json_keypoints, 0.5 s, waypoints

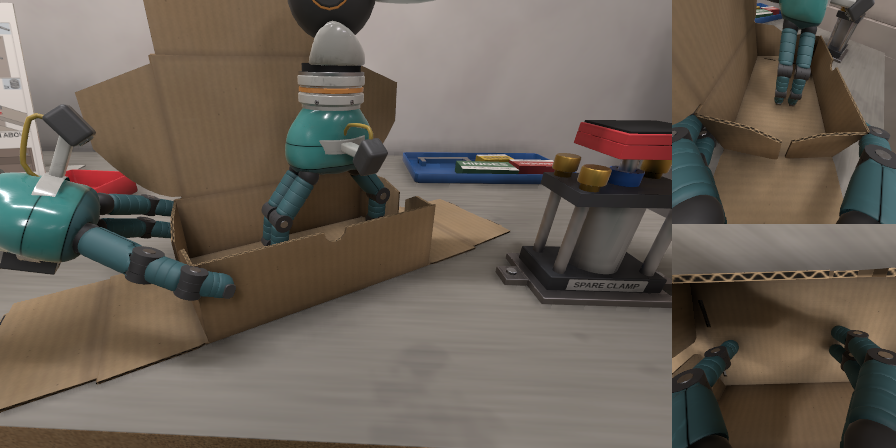R 483 -149 18, 1 1 -100, -13 99 1, 103, tips 0 -60 145, 12 59 146, -12 60 147. L 475 -21 46, 4 -89 -45, -99 -11 12, 126, tips 0 81 139, 12 -82 141, -12 -76 144. Base. Head -22 27. Camera 189 -34 200, 83 -34 -45, -38 -92 0
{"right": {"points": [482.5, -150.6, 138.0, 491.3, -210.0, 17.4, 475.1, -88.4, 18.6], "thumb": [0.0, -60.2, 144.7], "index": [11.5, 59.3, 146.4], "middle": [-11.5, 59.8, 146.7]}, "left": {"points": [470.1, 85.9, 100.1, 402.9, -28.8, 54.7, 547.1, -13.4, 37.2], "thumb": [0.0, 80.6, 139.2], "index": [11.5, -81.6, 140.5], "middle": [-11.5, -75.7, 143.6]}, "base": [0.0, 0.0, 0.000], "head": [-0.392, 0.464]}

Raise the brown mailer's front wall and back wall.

{"right": {"points": [482.1, -151.2, 126.4, 488.3, -204.5, 6.2, 474.5, -97.1, 6.7], "thumb": [0.0, -52.7, 145.9], "index": [11.5, 54.8, 147.4], "middle": [-11.5, 56.3, 147.7]}, "left": {"points": [469.8, 83.7, 95.8, 403.3, -30.9, 52.8, 542.3, -16.3, 31.5], "thumb": [0.0, 60.0, 148.8], "index": [11.5, -59.2, 149.4], "middle": [-11.5, -43.2, 151.1]}, "base": [-0.2, -0.3, -0.001]}
